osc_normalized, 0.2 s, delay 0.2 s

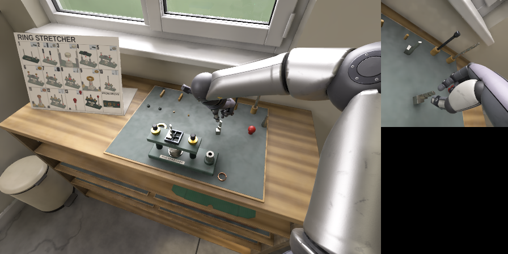R 529 -210 897, 0 0 -100, 45 -90 0, 5, tips 12 26 105, 13 52 106, 6 37 62, -8 34 55. Base. Head -12 49. Camera 128 -18 1337, 65 -14 -75, -21 -98 0

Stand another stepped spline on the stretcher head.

[0.000, 0.000, 0.000, 0.000, 0.000, 0.000, 0.87, 0.000, 0.000, 0.000, 0.000, 0.000, 0.000, 0.000, 0.000, 0.000, 0.000, 0.000, 0.000, 0.000, 0.000, 0.000, 0.000, 0.000]
